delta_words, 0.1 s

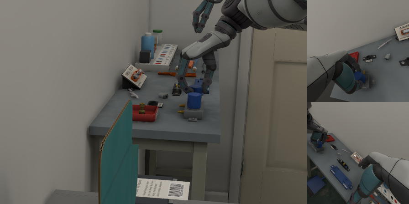R 232 217 1767, 0 100 0, -98 0 -18, 119, tips 21 -14 152, 30 130 154, 6 130 155. L 133 349 1432, 1 100 -1, 94 0 34, 27, tips 21 -35 153, 34 -82 154, 9 -81 154. Base. Camera 418, 1 27 96, 100 -3 0

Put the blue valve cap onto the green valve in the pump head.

R left 1 tipaway 0t500500500i500500500 L left 1 down 2 away 1 cw 23 close 15t504469489i498515495m499515494 B500500500
